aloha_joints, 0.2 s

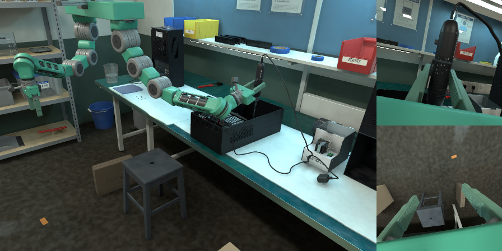R joints -34 14 50 48 120 148 154, 470 77 898, 0 0 -100, 0 -100 0, 104. L joints 96 40 7 47 46 85 65, -293 903 1080, -92 19 34, 18 98 -5, 39. Torso joints 238. Base. Camera 799 1557 1454, -62 -65 -44, -72 69 1
[1.684, 0.690, 0.130, 0.814, 0.799, 1.485, 1.132, 0.38, -0.588, 0.253, 0.880, 0.833, 2.093, 2.581, 2.681, 1.00, 0.238, 0.000, 0.000, 0.000]

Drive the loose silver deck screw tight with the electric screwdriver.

[1.685, 0.685, 0.132, 0.819, 0.799, 1.477, 1.135, 0.29, -0.588, 0.252, 0.881, 0.833, 2.093, 2.581, 2.681, 1.00, 0.238, 0.000, 0.000, 0.000]
